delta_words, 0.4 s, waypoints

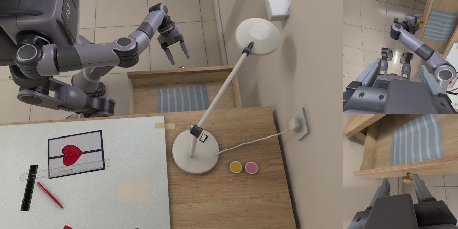R 25 1084 707, 42 67 -61, -91 35 -23, 58. L -120 722 795, 0 100 0, 6 0 -100, 94. Camera 1186, -1 92 38, 100 1 0

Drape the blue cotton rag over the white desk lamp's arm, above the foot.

R left 14 up 44 near 41 tipaway 10 ccw 4 tipleft 12 close 8 L right 0
